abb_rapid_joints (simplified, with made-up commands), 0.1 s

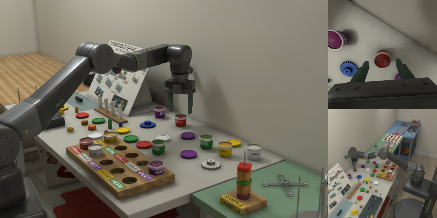R joints -22 72 16 0 91 -19, 788 222 70, 0 0 -100, 66 -75 0, 68. Torso joints 433. Base. Camera -24 -1276 629, 42 85 -31, 89 -45 -2
MoveAbsJ [-21.8,71.9,16.4,0.1,91.3,-19.2], v10, fine, tool0;
g_MoveTo 67.9;
Set_torso [433.4];
Set_base [0.0,0.0,0.0];

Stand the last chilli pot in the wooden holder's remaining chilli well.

MoveAbsJ [-21.8,72.5,18.5,0.1,88.8,-19.2], v150, fine, tool0;
